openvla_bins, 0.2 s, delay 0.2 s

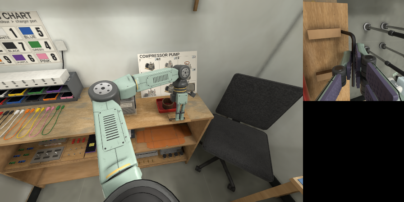R 154 89 648, 5 93 35, 14 34 -93, 5. Base. Head -11 42. Camera 553, 0 -74 -67

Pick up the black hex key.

128 127 128 159 125 132 0 128 128 128 128 128
